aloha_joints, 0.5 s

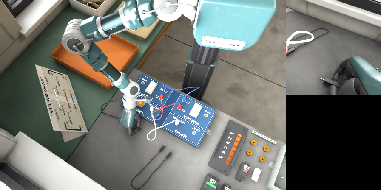R joints 40 67 -118 106 136 44 -20, 309 -253 -3, 11 36 -93, 96 -29 0, 1, tips 17 34 106, 19 57 107, 7 44 69, -10 40 61, -20 39 55. Torso joints 883. Base. Camera 634 -103 1113, -41 -13 -90, -21 98 -5
[0.701, 1.172, -2.063, 1.845, 2.376, 0.765, -0.350, 0.01, 0.017, 0.034, 0.106, 0.019, 0.057, 0.107, 0.007, 0.044, 0.069, -0.010, 0.040, 0.061, -0.020, 0.039, 0.055, 0.883, 0.000, 0.000, 0.000]

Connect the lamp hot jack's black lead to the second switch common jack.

[0.716, 1.207, -2.064, 1.891, 2.391, 0.763, -0.379, 0.00, 0.020, 0.054, 0.094, 0.022, 0.039, 0.095, 0.007, 0.044, 0.064, -0.009, 0.041, 0.057, -0.021, 0.040, 0.052, 0.883, 0.000, 0.000, 0.000]
